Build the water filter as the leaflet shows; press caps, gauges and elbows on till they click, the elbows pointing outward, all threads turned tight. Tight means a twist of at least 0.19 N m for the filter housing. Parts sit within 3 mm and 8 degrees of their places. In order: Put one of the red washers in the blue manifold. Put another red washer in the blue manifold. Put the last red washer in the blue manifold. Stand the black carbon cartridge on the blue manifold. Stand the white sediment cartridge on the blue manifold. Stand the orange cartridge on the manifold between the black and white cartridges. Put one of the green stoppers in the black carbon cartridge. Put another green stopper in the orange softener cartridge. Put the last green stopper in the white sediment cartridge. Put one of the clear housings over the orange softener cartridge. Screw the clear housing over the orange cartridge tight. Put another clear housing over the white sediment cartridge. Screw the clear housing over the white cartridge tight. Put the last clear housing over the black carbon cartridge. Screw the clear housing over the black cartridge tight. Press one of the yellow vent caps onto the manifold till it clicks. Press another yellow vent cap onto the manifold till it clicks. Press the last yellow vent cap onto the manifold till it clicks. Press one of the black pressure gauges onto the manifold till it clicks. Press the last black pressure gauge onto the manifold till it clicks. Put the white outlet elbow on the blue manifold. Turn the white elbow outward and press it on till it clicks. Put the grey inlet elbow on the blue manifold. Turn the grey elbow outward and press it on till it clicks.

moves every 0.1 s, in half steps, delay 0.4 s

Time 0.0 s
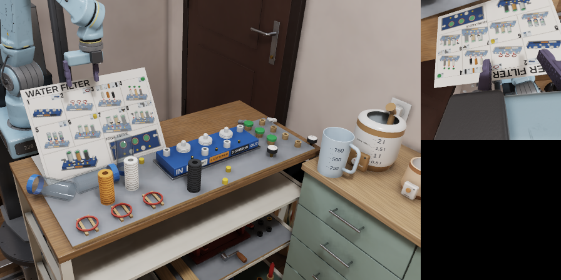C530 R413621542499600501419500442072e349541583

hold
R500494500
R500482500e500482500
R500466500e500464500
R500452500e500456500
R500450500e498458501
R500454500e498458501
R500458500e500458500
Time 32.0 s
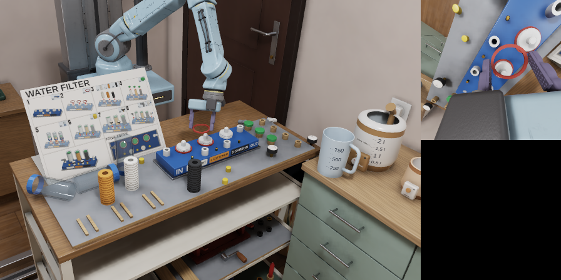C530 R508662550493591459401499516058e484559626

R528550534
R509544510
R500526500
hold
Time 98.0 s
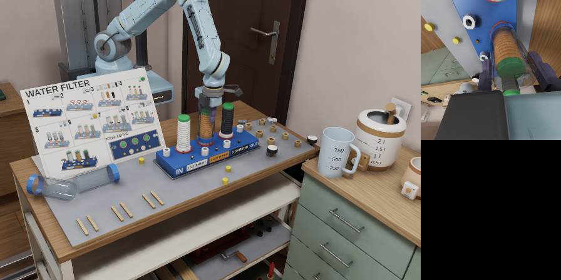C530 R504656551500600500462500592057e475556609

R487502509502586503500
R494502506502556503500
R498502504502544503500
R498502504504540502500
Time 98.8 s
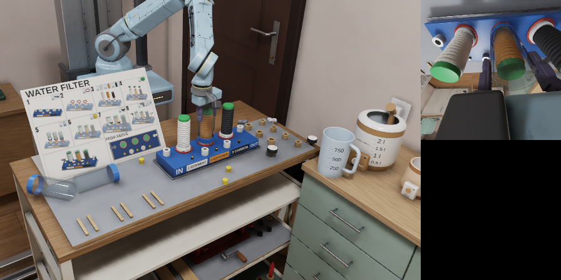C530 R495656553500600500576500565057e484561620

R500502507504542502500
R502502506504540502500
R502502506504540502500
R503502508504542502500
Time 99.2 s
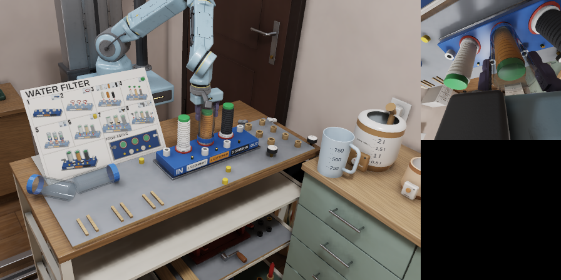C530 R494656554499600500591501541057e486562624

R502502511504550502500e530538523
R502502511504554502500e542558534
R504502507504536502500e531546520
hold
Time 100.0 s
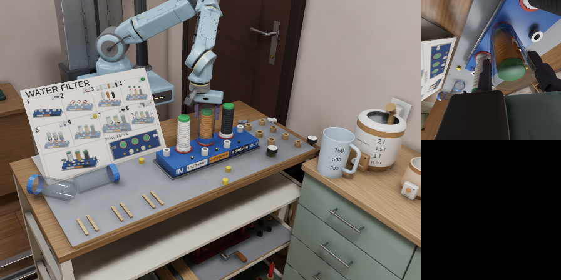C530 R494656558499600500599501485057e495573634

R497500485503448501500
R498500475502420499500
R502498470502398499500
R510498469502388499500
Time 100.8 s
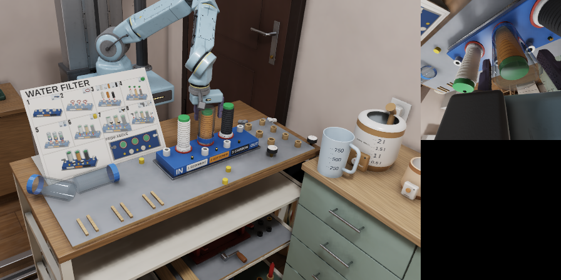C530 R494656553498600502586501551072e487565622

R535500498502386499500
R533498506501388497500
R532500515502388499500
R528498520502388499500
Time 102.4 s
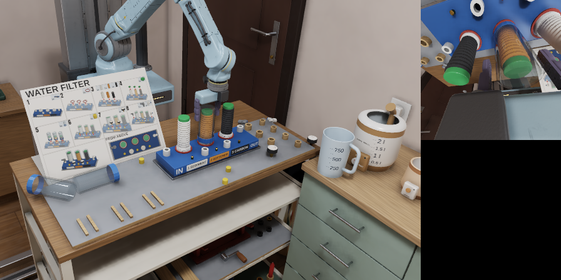C530 R507656564498600501433500426072e462548602

R483500485500434500482
R491500490500466500500
R498500497
hold
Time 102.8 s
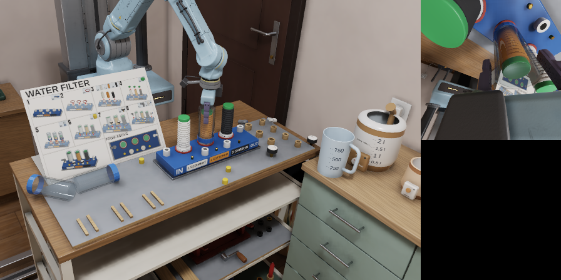C530 R501656566498600502510502400072e453546596

R501500497500502500493
hold
R501500497500506500500
R506500498500526500500
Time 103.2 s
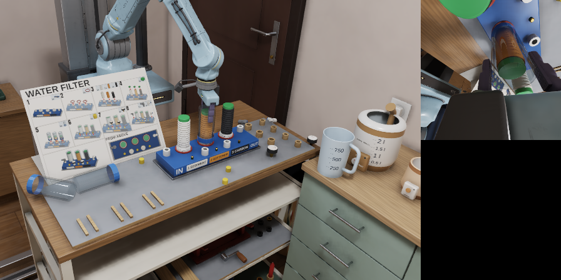C530 R499656564498600501532502405057e451546594

R512500499500552500500
R521500498500584500500
R525502495498606501500
R528502491498614501500
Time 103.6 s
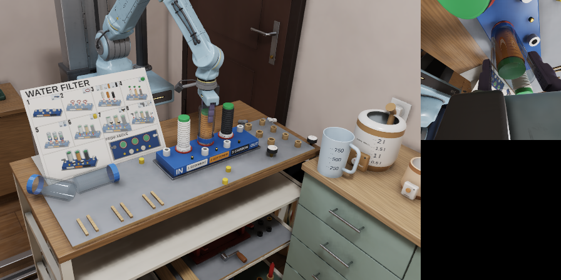C530 R499656564498600501529502404057e452546595

R524502486499614503500
R521502481499616503500
R517502479499616503500
R512502475499612503500e541520525
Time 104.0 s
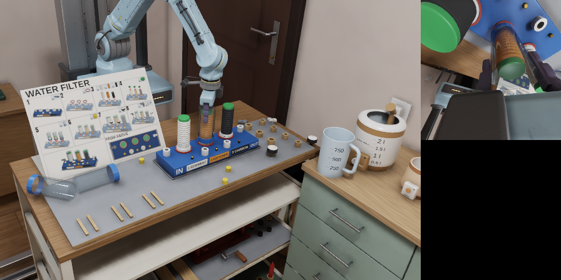C530 R504656564499600501466501406057e459548600

R507502474499614503500
R501502473498614504500
R496502476498612504500
R492502477499612506500
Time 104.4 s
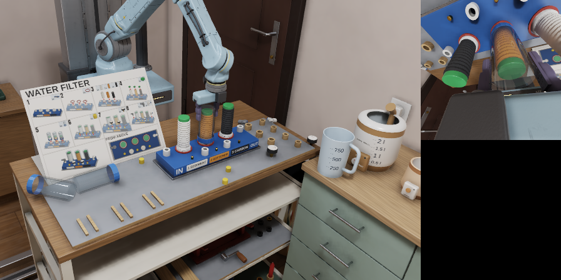C530 R508656559499600502406500466057e467551604

R487502480501612504500
R483502485501612504500
R481502489501612504500
R478502493501612504500
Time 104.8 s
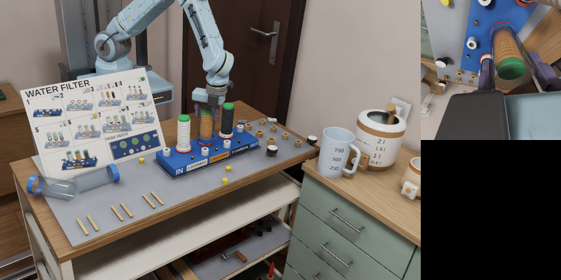C530 R507656553500600501413499549057e474555608

R477502498502614503500
R479502505501614502500
R480504509501616502500
R481502515499616503500
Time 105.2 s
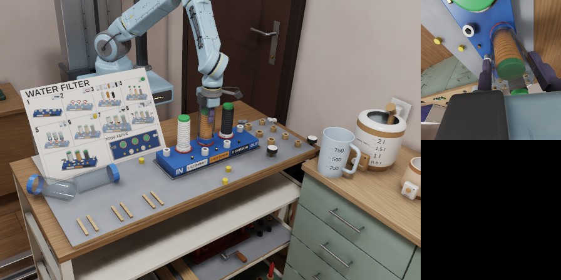C530 R502656550499600501480499598057e479559613

R486504519499616503500
R490504521499614503500
R494504523501610504500
R499504520501594504500
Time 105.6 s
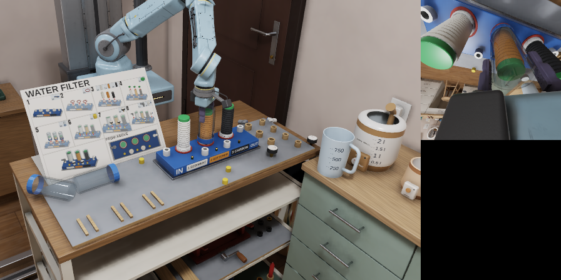C530 R496656552499600501561500579057e485563621

R502504513501568504504
R502502506501536504500
hold
hold
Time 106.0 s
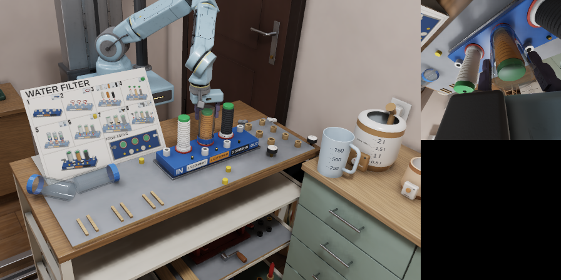C530 R494656557500600501600500509057e492570630

hold
hold
R501500497501500504515
R501500497499496503500
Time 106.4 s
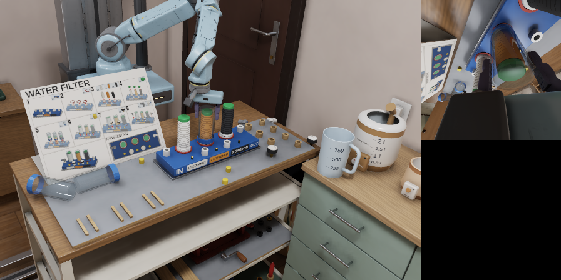C530 R494656559500600501599500486057e494572633

R497500492501474502500
R494498484501448502500
R495500475501418502500
R500500471502396499500
R510500469502388499500
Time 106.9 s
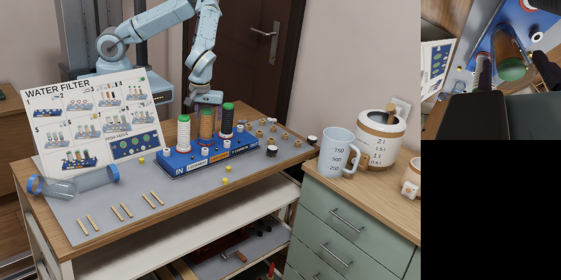C530 R494656558499600501600501493072e493571632

R520500472502386499500
R527500479502386499500
R530498484501386497500
R533498492501388497500
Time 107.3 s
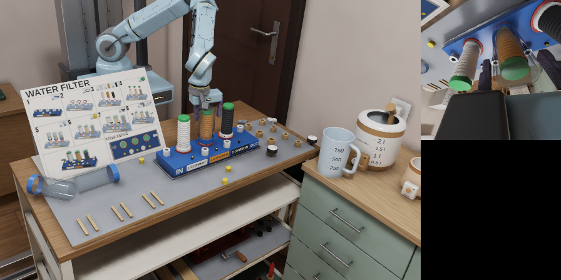C530 R494656552498600502579500561072e486564622

R534498501502390499500
R533500506502388499500
R531500513501388497500
R528498520501388497500
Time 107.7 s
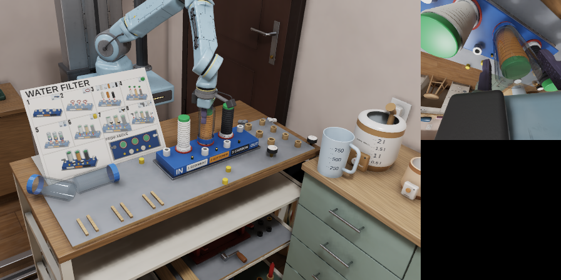C530 R501656549498600501506499600072e480560613

R523498528502388499500
R518500531502386499500
R510500532502388499500
R502500535502386499500
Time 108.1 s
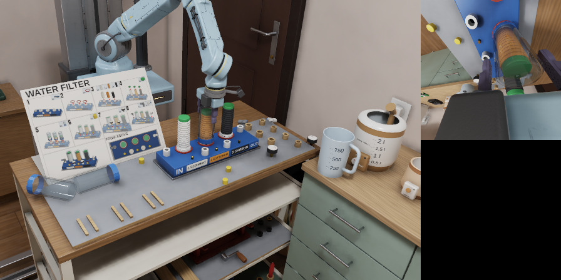C530 R507656551499600501428498570072e475557608

R495500535502386499500
R488500532502388499500
R481498529501386497500
R475498524501386497500
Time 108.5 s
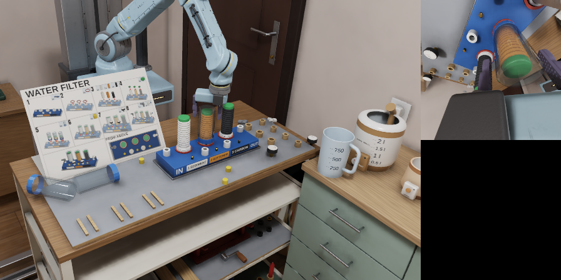C530 R510656558498600502400498490072e469553605

R471500517500390500500
R469500511500388500500
R467500505502390499500
R474500493502410499500
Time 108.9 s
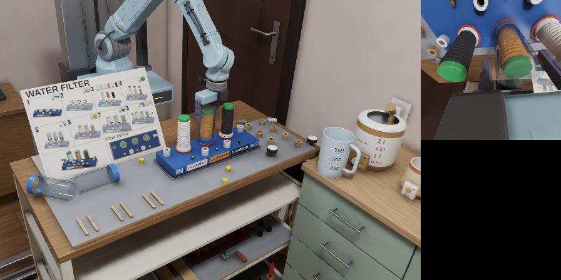C530 R506656565499600502442500418072e461548601

R483500485502434499482
R492500488500464500500
hold
hold
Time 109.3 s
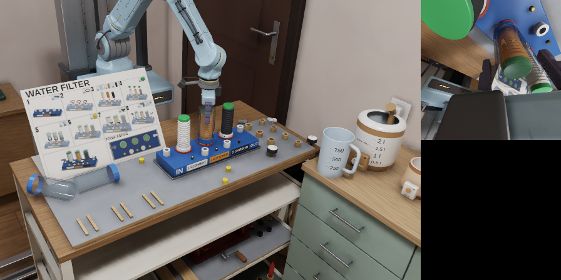C530 R500656566498600501518502402072e452546596

R502500499500502500494
hold
R502500499500504500500
R506500501500526500500
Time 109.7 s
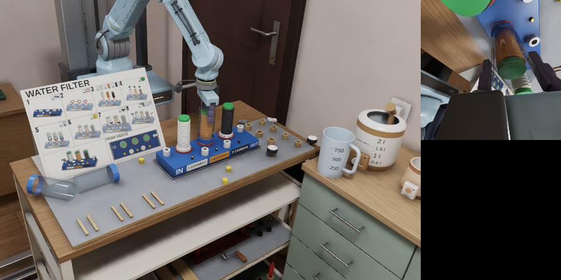C530 R499656564498600501533502406057e451546594

R514500503500552500500
R520500501500580500500
R525500498500602500500e541506533
R526500492498612501500e546510532
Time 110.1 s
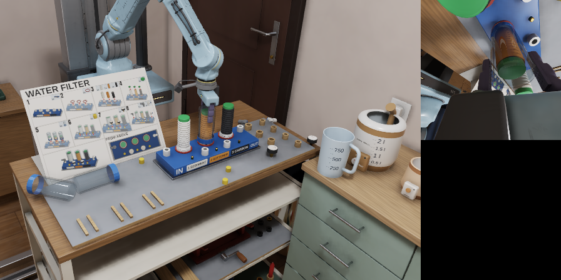C530 R499656564498600501525502403057e452546594

R525500488499614503500e542514527
R522500483499612503500
R517500479499612503500
R513500477498612501500
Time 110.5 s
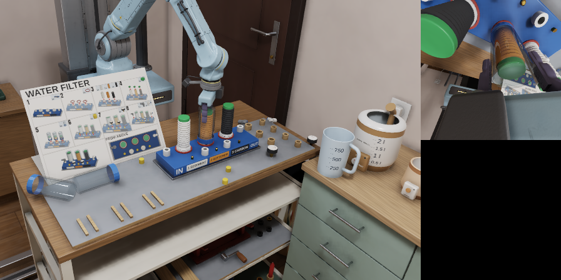C530 R504656564499600502455501410057e459548600

R507502474499614503500
R502502474498612504500
R495502475498614504500
R489502476498612504500
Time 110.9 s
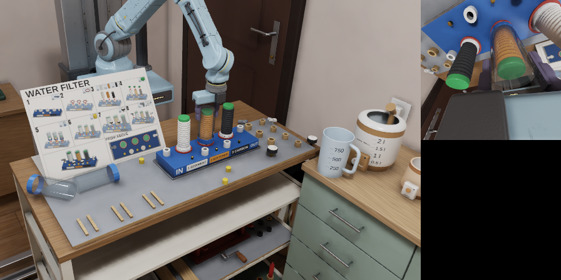C530 R508656559499600502403500476057e467551605

R485502478499614506500
R482502483501612504500
R478502488501614504500
R477502494501614504500
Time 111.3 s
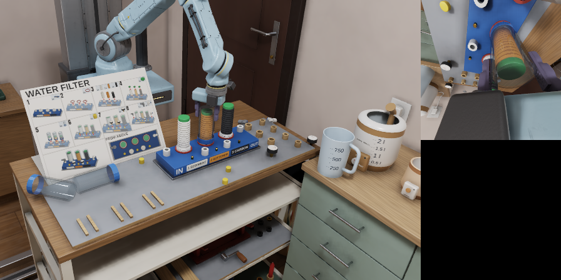C530 R507656553500600501418499557057e473555608

R476502500501614504500
R475502505502614503500
R476502511502614503500
R480502516502616503500
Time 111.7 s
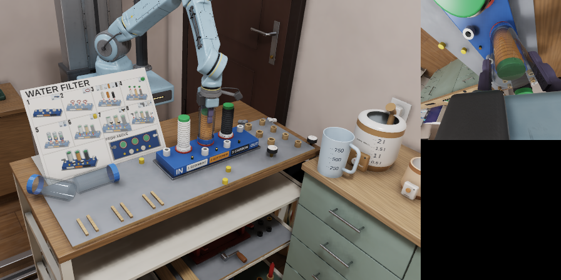C530 R502656550499600501490499600057e479558613

R483504521502614503500
R487504523502614503500e541540547
R492504524502610503500
R497504524499592503500
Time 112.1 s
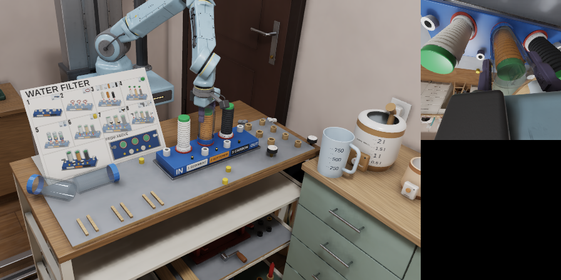C530 R496656552499600501569500573057e485563621

R500502517501568504500
R501502509502538503500
hold
hold
